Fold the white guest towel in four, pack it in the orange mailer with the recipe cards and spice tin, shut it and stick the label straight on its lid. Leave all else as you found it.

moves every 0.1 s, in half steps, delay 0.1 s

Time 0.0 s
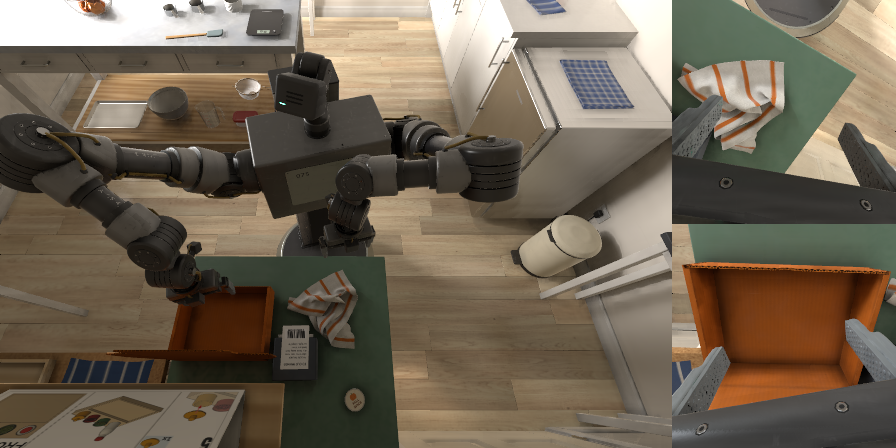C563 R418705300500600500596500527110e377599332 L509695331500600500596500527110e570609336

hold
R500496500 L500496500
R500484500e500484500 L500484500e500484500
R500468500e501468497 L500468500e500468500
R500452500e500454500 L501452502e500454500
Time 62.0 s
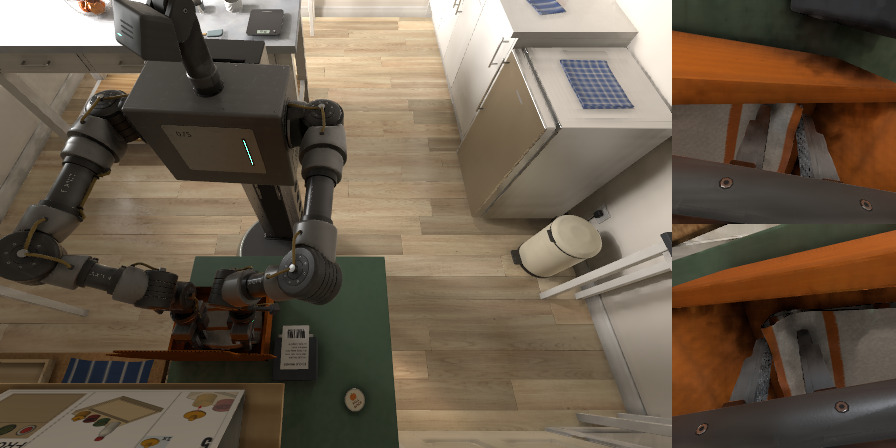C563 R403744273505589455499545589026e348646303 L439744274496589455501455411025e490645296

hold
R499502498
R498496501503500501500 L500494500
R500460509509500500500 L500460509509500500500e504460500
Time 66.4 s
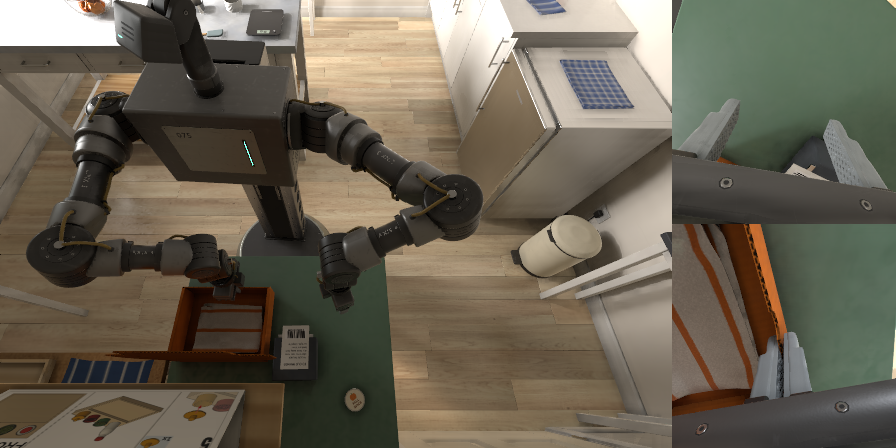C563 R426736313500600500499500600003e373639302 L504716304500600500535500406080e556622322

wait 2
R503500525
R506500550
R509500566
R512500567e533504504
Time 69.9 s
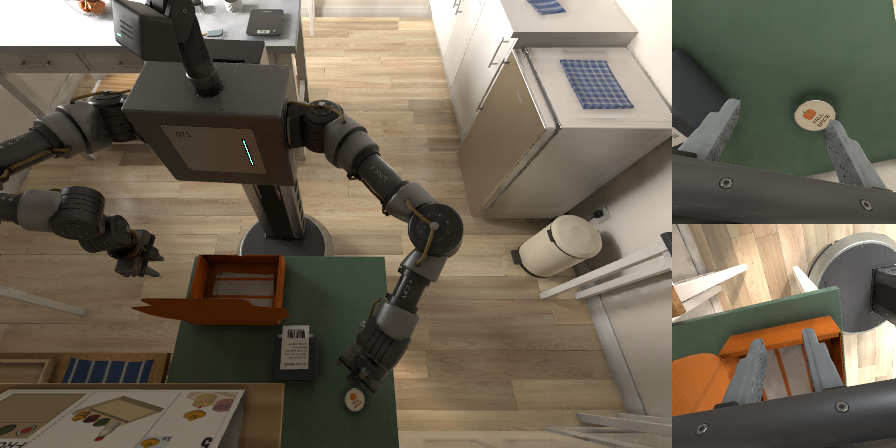C563 R375703318501600500498500600035e319610318 L516729249482597483577503436080e549636314

L524510438
L510506475497494499500
L501500497
hold
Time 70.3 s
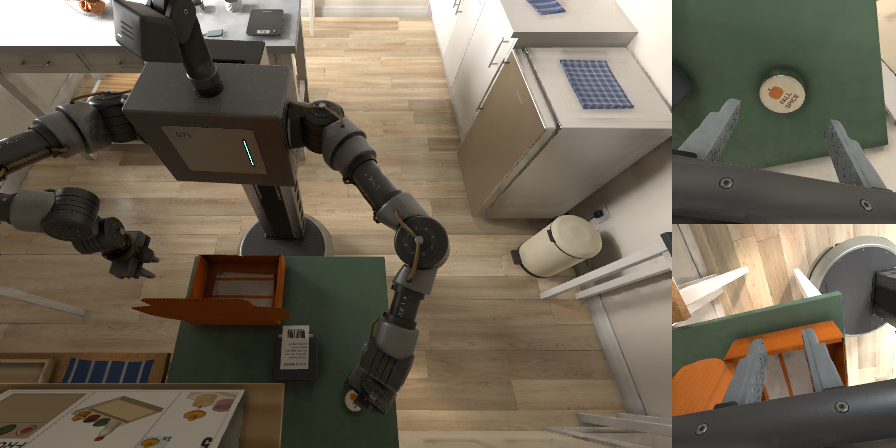C563 R375703318500600500498500600035e319610318 L520730241484597479581501441080e545638311

L498498501
hold
L498518496
L494546492
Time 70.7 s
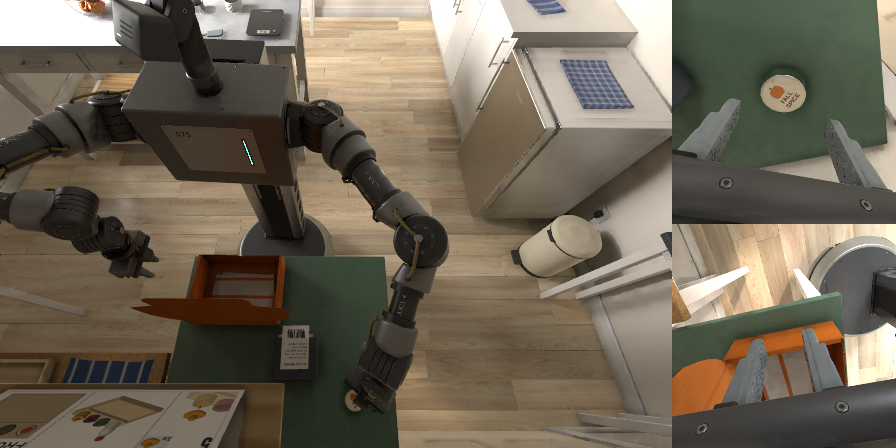C563 R375703318500600500498500600035e319610318 L519731241485597479581500441080e545639311

L488564488
L487566486
L490554489500500500486
L494540492
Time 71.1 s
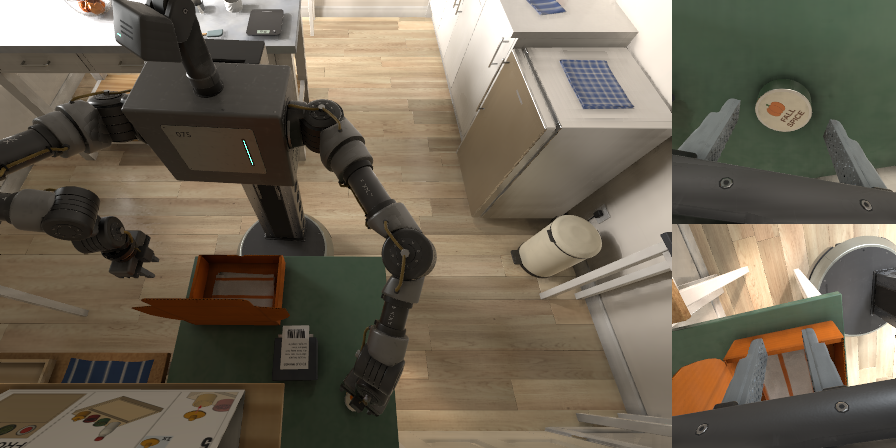C563 R375703318500600500498500600035e319610318 L517742239484597480581500441080e541646309

R500498500 L496524495
hold
hold
hold
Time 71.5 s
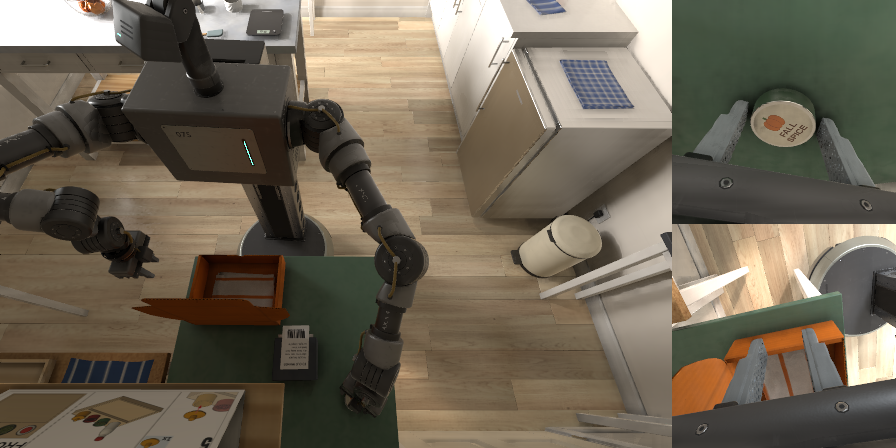C563 R375703318500600500498500600035e319610318 L517747238484597479581501441066e537651307

L500500500500500500460
L500500500500500500460
L500500500500500500460
hold
L500500500500500500490
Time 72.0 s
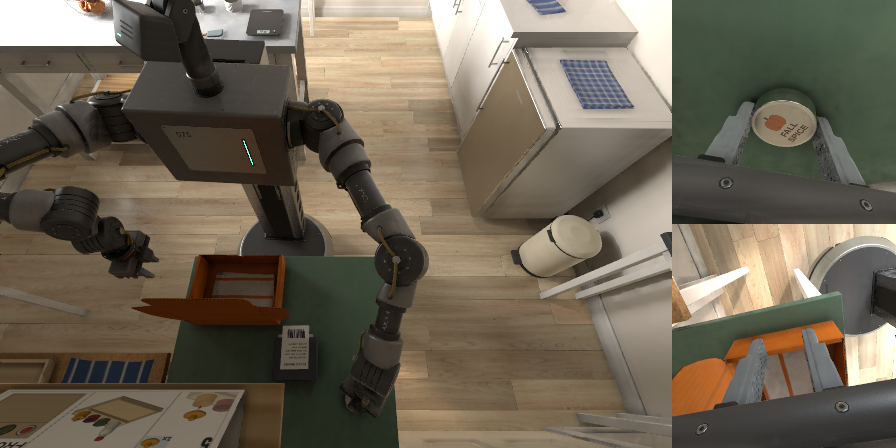C563 R375703318500600500498500600035e319610318 L517747238484597479581501441054e537651307

L500500500500500500490
L500500500500500500490
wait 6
L498500501
hold
hold
hold
L498462501e510466502
Re504494503 L497426508
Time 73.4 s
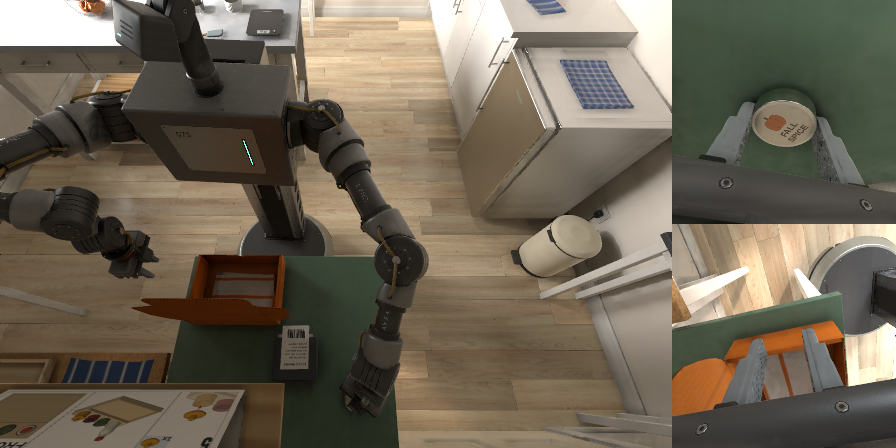C563 R375703318500600500498500600035e319610318 L517747238484597480581501441054e537651307

L491416528500506500500
R499498503 L482434557504512500500
L476458584508516503500
L470470600511520504500
